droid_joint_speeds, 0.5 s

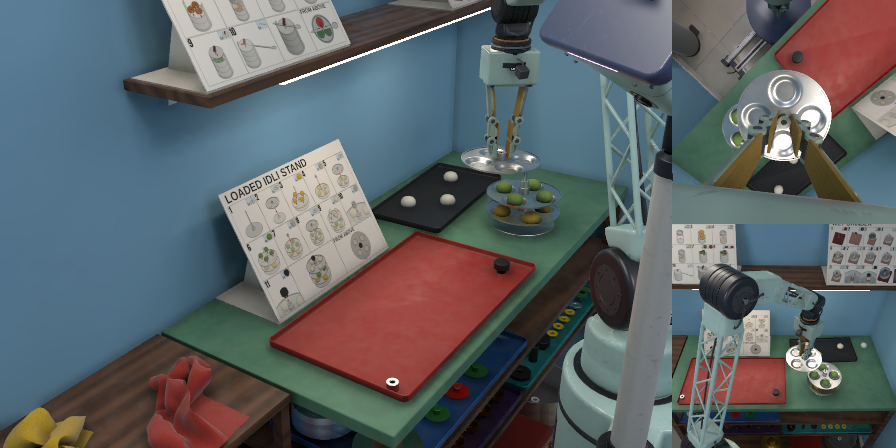R joints 45 16 110 1 54 7, 475 -438 1071, 1 2 -100, 79 61 2, 25. Torso joints 14. Camera -175 1226 1715, 51 -74 -43, -83 -56 -2

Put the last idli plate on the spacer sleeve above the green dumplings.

[0.25, 0.18, -0.28, 0.00, 0.10, -0.25, 1.00, 0.000]
